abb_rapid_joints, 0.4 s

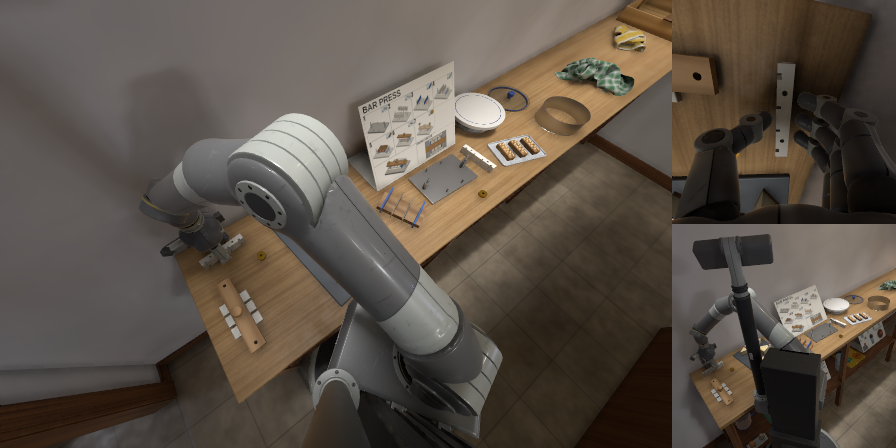R joints -71 44 14 88 -29 55 16, 159 618 42, 2 4 -100, 48 87 5, 31, tips 0 -28 176, 30 26 178, 0 26 178, -30 26 178. Torso joints 785. Base. Camera 1 179 755, 44 16 -88, 34 -94 0
MoveAbsJ [-71.3,43.6,14.3,88.5,-29.4,55.0,15.8], vmax, fine, tool0;
g_MoveTo 31.1;
Set_thumb [0.0,-28.2,175.6];
Set_index [30.3,26.1,177.9];
Set_middle [0.0,26.1,177.9];
Set_ring [-30.3,26.2,177.8];
Set_torso [784.8];
Set_base [0.0,0.0,0.0];

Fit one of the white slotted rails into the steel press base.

MoveAbsJ [-71.4,44.5,14.1,88.6,-29.3,53.6,16.5], vmax, fine, tool0;
g_MoveTo 31.7;
Set_thumb [0.0,-28.7,175.7];
Set_index [30.3,26.3,177.9];
Set_middle [0.0,26.2,177.9];
Set_ring [-30.3,26.5,177.9];
